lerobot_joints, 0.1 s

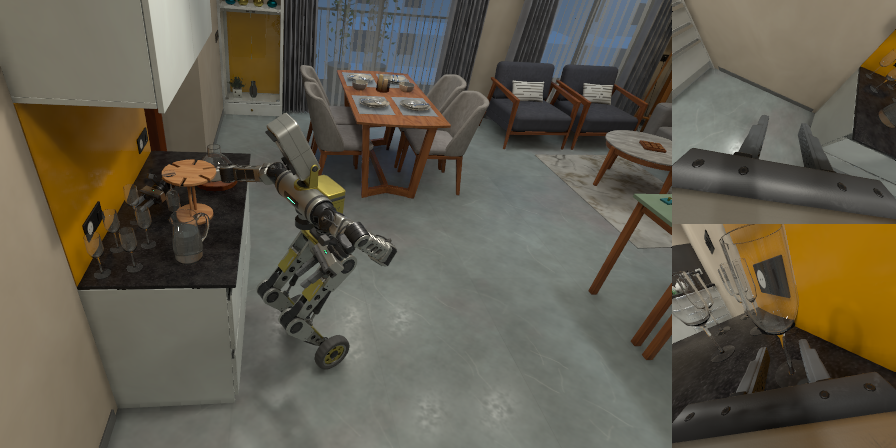R joints 56 59 -53 44 -27 49 -88, 634 -487 67, 86 48 -20, 49 -87 0, 42. L joints 34 98 9 78 -70 87 -22, 396 551 337, 74 -20 -64, -25 -97 0, 42. Torso joints 276. Base. Camera 937 1363 1211, -51 -65 -57, -81 57 9
{"right_j1.pos": 56.4, "right_j2.pos": 59.5, "right_j3.pos": -52.6, "right_j4.pos": 44.2, "right_j5.pos": -26.7, "right_j6.pos": 48.5, "right_j7.pos": -88.3, "right_grip.pos": 38, "left_j1.pos": 33.7, "left_j2.pos": 97.7, "left_j3.pos": 8.5, "left_j4.pos": 77.5, "left_j5.pos": -70.0, "left_j6.pos": 87.0, "left_j7.pos": -21.6, "left_grip.pos": 39, "t1.pos": 276.2, "forward.pos": 0.0, "left.pos": 0.0, "turn_left.pos": 0.0}

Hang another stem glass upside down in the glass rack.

{"right_j1.pos": 59.4, "right_j2.pos": 54.7, "right_j3.pos": -53.6, "right_j4.pos": 38.7, "right_j5.pos": -28.8, "right_j6.pos": 48.7, "right_j7.pos": -88.8, "right_grip.pos": 38, "left_j1.pos": 33.7, "left_j2.pos": 97.7, "left_j3.pos": 8.5, "left_j4.pos": 77.5, "left_j5.pos": -70.0, "left_j6.pos": 87.0, "left_j7.pos": -21.6, "left_grip.pos": 39, "t1.pos": 276.2, "forward.pos": 0.0, "left.pos": 0.0, "turn_left.pos": 0.0}
